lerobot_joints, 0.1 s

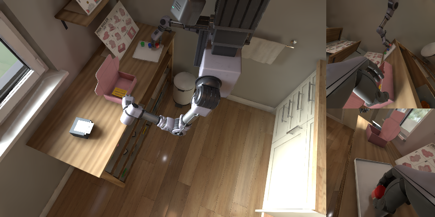R joints 5 53 82 82 -67 -56, 451 -527 49, 0 0 -100, 73 68 0, 28, tips 15 26 124, 22 68 126, 5 68 125, -12 42 56, -27 39 52. L joints 13 6 107 62 -88 -73, 509 121 122, 33 -34 -88, -5 93 -38, 35, tips 15 -21 125, 23 -71 125, 5 -72 125, -13 -72 121, -33 -73 110. Torso joints 659. Base. Camera 144 721 1286, 10 -46 -88, -98 -18 -2
{"right_j1.pos": 4.6, "right_j2.pos": 52.7, "right_j3.pos": 81.8, "right_j4.pos": 82.4, "right_j5.pos": -66.6, "right_j6.pos": -55.9, "right_grip.pos": 29, "right_thumb_x.pos": 15.1, "right_thumb_y.pos": 25.6, "right_thumb_z.pos": 124.2, "right_index_x.pos": 22.4, "right_index_y.pos": 68.1, "right_index_z.pos": 125.5, "right_middle_x.pos": 5.0, "right_middle_y.pos": 68.2, "right_middle_z.pos": 125.0, "right_ring_x.pos": -11.7, "right_ring_y.pos": 41.9, "right_ring_z.pos": 56.3, "right_little_x.pos": -27.4, "right_little_y.pos": 38.6, "right_little_z.pos": 51.8, "left_j1.pos": 12.9, "left_j2.pos": 5.8, "left_j3.pos": 107.3, "left_j4.pos": 61.6, "left_j5.pos": -88.0, "left_j6.pos": -72.9, "left_grip.pos": 37, "left_thumb_x.pos": 14.9, "left_thumb_y.pos": -21.2, "left_thumb_z.pos": 124.6, "left_index_x.pos": 22.7, "left_index_y.pos": -71.3, "left_index_z.pos": 125.5, "left_middle_x.pos": 5.0, "left_middle_y.pos": -71.7, "left_middle_z.pos": 125.4, "left_ring_x.pos": -13.0, "left_ring_y.pos": -72.3, "left_ring_z.pos": 121.4, "left_little_x.pos": -33.4, "left_little_y.pos": -72.6, "left_little_z.pos": 109.5, "t1.pos": 658.8, "forward.pos": 0.0, "left.pos": 0.0, "turn_left.pos": 0.0}

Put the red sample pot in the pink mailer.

{"right_j1.pos": 4.3, "right_j2.pos": 53.8, "right_j3.pos": 89.5, "right_j4.pos": 80.8, "right_j5.pos": -68.0, "right_j6.pos": -48.8, "right_grip.pos": 13, "right_thumb_x.pos": 16.2, "right_thumb_y.pos": 35.8, "right_thumb_z.pos": 122.0, "right_index_x.pos": 21.5, "right_index_y.pos": 62.2, "right_index_z.pos": 124.3, "right_middle_x.pos": 5.0, "right_middle_y.pos": 63.3, "right_middle_z.pos": 123.3, "right_ring_x.pos": -11.6, "right_ring_y.pos": 42.0, "right_ring_z.pos": 56.0, "right_little_x.pos": -27.4, "right_little_y.pos": 39.6, "right_little_z.pos": 50.8, "left_j1.pos": 12.9, "left_j2.pos": 5.8, "left_j3.pos": 107.3, "left_j4.pos": 61.6, "left_j5.pos": -88.0, "left_j6.pos": -72.9, "left_grip.pos": 37, "left_thumb_x.pos": 14.9, "left_thumb_y.pos": -21.0, "left_thumb_z.pos": 124.2, "left_index_x.pos": 22.2, "left_index_y.pos": -71.2, "left_index_z.pos": 125.4, "left_middle_x.pos": 5.0, "left_middle_y.pos": -71.5, "left_middle_z.pos": 125.5, "left_ring_x.pos": -12.5, "left_ring_y.pos": -71.5, "left_ring_z.pos": 121.3, "left_little_x.pos": -33.4, "left_little_y.pos": -72.5, "left_little_z.pos": 109.6, "t1.pos": 658.8, "forward.pos": 0.3, "left.pos": 0.1, "turn_left.pos": 0.0}
